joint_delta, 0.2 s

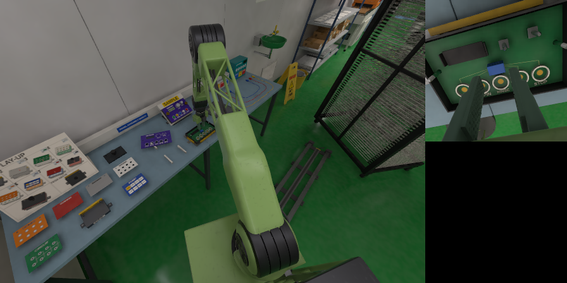R joints 1 59 98 0 22 -31, 903 -20 62, 1 0 -100, 49 -87 0, 34. Torso joints 816. Base. Camera 14 171 934, 63 -20 -75, -30 -95 0

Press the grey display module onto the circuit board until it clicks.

R500497501500503500500 B500500500
